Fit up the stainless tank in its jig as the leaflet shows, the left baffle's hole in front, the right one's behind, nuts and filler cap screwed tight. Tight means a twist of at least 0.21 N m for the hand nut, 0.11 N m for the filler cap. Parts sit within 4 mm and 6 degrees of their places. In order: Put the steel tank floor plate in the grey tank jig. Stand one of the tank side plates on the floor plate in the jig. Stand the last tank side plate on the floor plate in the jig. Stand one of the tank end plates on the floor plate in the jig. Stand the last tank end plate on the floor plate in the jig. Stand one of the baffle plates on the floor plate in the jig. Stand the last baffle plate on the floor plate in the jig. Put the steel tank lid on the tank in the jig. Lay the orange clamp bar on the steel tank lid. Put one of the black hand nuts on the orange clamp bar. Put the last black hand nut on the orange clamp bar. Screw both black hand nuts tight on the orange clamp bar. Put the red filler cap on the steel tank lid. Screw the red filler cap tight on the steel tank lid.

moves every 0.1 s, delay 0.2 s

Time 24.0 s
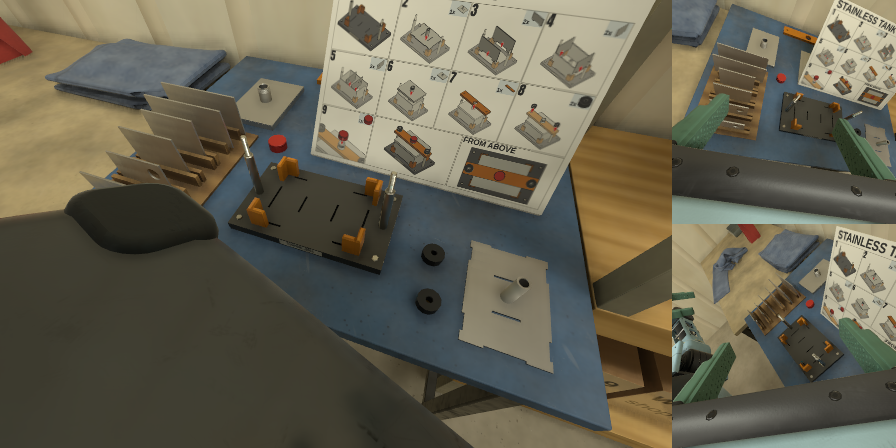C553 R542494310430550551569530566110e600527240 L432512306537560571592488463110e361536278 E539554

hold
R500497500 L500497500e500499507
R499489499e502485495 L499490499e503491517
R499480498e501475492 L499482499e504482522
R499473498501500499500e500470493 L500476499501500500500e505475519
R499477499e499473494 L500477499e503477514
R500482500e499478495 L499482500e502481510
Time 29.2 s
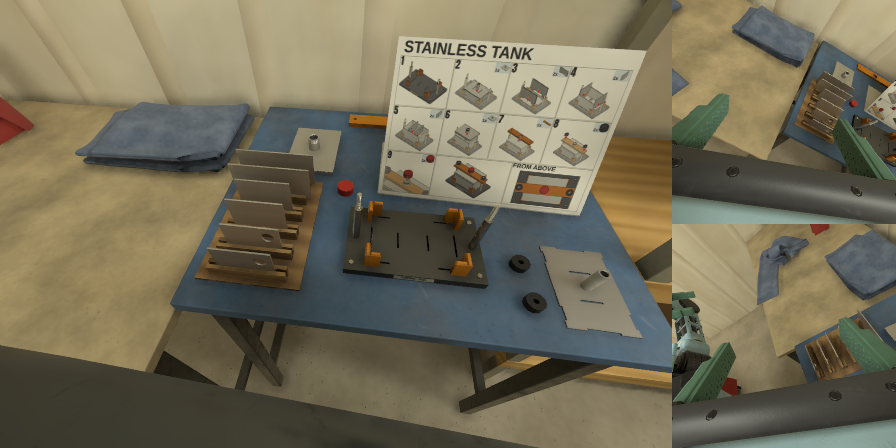C550 R494497326414550504522530593110e584525293 L404515263492559580597487519110e355538213 E506551

hold
hold
hold
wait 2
R501501500500501500460
R504504501500503499460
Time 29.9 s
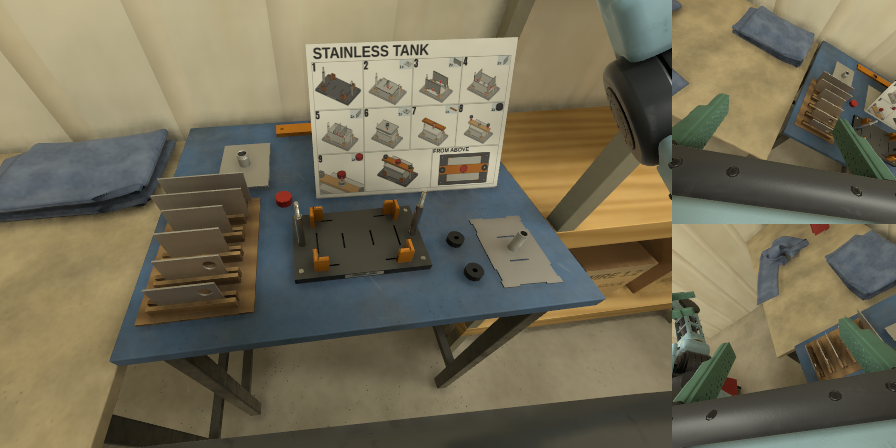C549 R477497323414550488504530595110e571526308 L400516244477559577592487537110e361538186 E495550

R508508502500505499460
R513513502499509499500
R516517503499512498500
R521520504499514497460
R523523505499516497460
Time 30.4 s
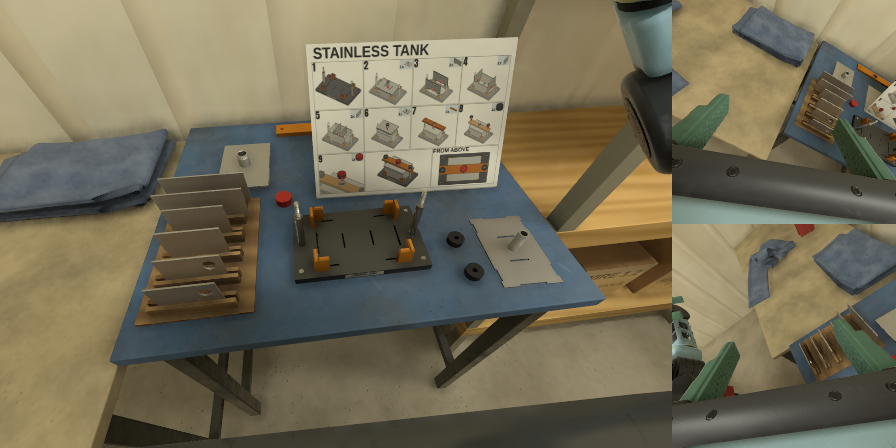C549 R481501324414552497515530594093e577528307 L400516244477559577592487537110e361538186 E495550

R525525505499518497472
R526525504498518496500
R527526504498518496500
R526525505499518496500
R526526504499518496500
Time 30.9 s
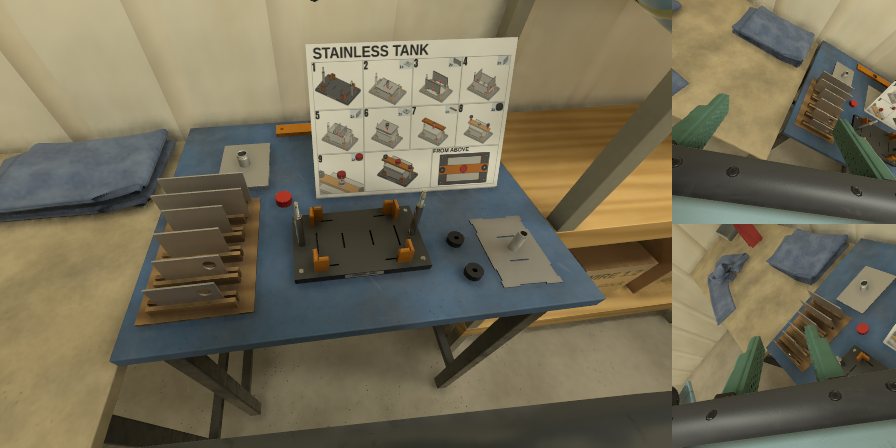C549 R494514326421557522545530584044e593532304 L400516244477559577592487537110e361538186 E495550

R527526504498518496500
R528526504498518496500
R528525504499518497500
R527525504499518497500
R527525504499518496500
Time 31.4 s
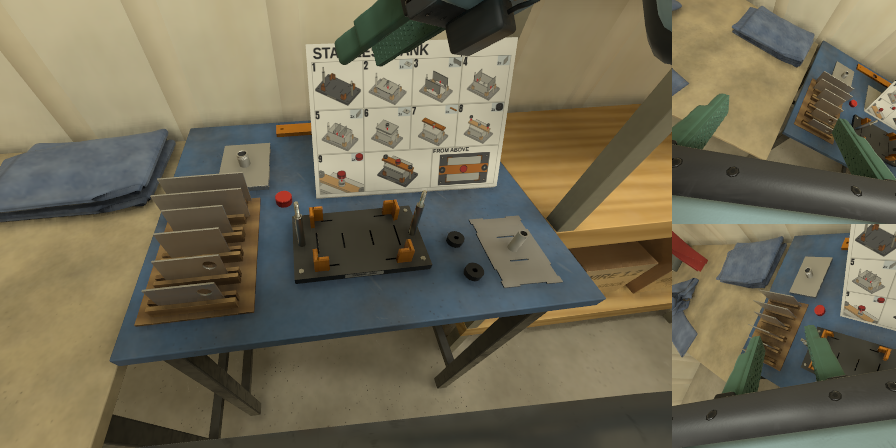C549 R509528329436563545573528563044e607535298 L400516244477559577592487537110e361538186 E495550

R528525503499518496500
R528526503498518496500
R528526502498518496500
R528525502499518496500
R528525502499518496500
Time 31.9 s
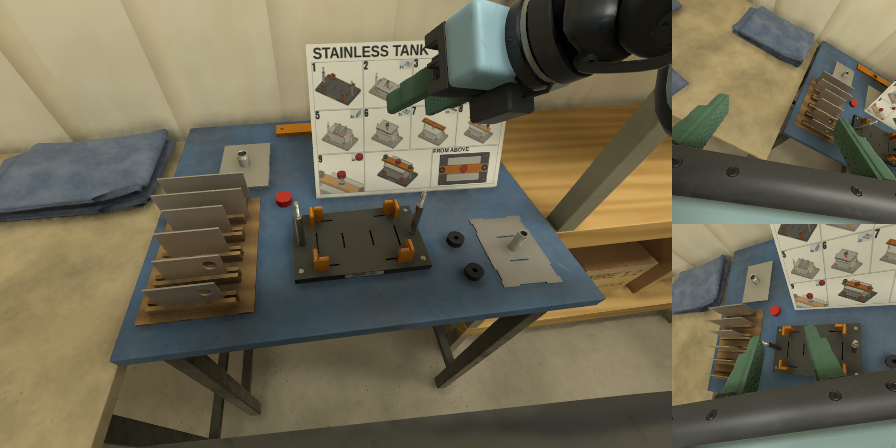C549 R524542330459567562591525534044e615537292 L400516244477559577592487537110e361538186 E495550

R528525502498518496500
R529526502498518496500e505503495
R529525502499518496500e506504495
R528524502499518497500e504505496
R528525502498519497500
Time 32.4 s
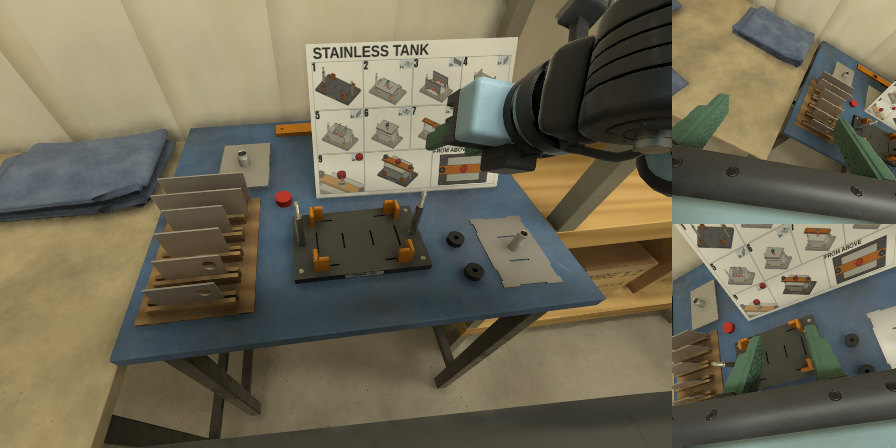C549 R539556331486571569598518501044e619540289 L400516244477559577592487537110e361538186 E495550

R528525502498519496500
R528525501499518496500
R529525499499518496500e503507497
R529525498498518496500e503499497
R529525498499518496500e503493497
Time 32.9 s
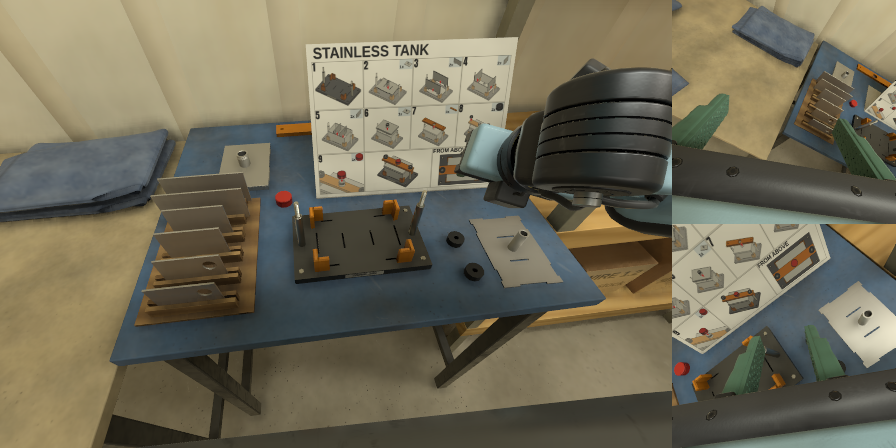C549 R555570332515572567594512467044e621545287 L400516244477559577592487537110e361538186 E495550

R528525499499518496500e502491498
R528524499498518497500e502491498
R528524499498518497500e501491499
R527524498499518496500e500492501
R525523498499517496500e499493502
